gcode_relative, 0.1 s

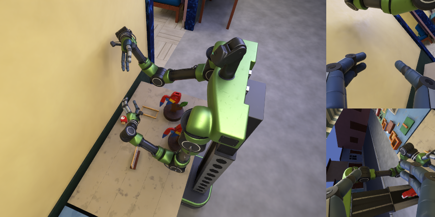R 519 -23 675, -40 84 -36, 43 -17 -88, 78, tips 0 -48 145, 12 47 146, -12 47 146. L 529 1 382, 56 -80 22, -46 -52 -73, 57, tips 0 38 145, 12 -37 147, -12 -37 147. Base. Camera 93 635 1366, 18 -55 -82, -94 -35 2

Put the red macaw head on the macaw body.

T1 G91 G1 X-0.1 Y0.7 Z0.0 A0.0 B0.0 C0.0 S78.0
T2 G91 G1 X-0.1 Y0.6 Z0.0 A0.0 B0.0 C0.0 S57.9
M100 (base) 1.1 16.5 -0.1
